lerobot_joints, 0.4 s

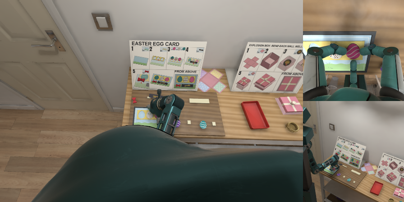R joints 40 4 97 39 -92 105, 385 -163 19, 0 0 -100, -77 -64 0, 36, tips 0 -27 137, 22 13 137, -22 13 137. Torso joints 735. Base. Camera 91 -21 811, 44 -15 -88, -32 -95 0
{"j1.pos": 39.8, "j2.pos": 4.4, "j3.pos": 97.1, "j4.pos": 39.3, "j5.pos": -91.9, "j6.pos": 105.3, "grip.pos": 24, "thumb_x.pos": 0.0, "thumb_y.pos": -27.4, "thumb_z.pos": 136.6, "index_x.pos": 22.1, "index_y.pos": 12.8, "index_z.pos": 136.8, "middle_x.pos": -21.8, "middle_y.pos": 12.6, "middle_z.pos": 136.7, "t1.pos": 735.5, "forward.pos": 0.0, "left.pos": 0.0, "turn_left.pos": 0.0}

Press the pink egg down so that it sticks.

{"j1.pos": 39.6, "j2.pos": 4.6, "j3.pos": 97.4, "j4.pos": 39.3, "j5.pos": -92.2, "j6.pos": 105.8, "grip.pos": 15, "thumb_x.pos": 0.0, "thumb_y.pos": -21.5, "thumb_z.pos": 135.9, "index_x.pos": 15.5, "index_y.pos": 8.7, "index_z.pos": 135.9, "middle_x.pos": -15.2, "middle_y.pos": 8.5, "middle_z.pos": 135.9, "t1.pos": 735.5, "forward.pos": -0.2, "left.pos": 0.0, "turn_left.pos": 0.0}
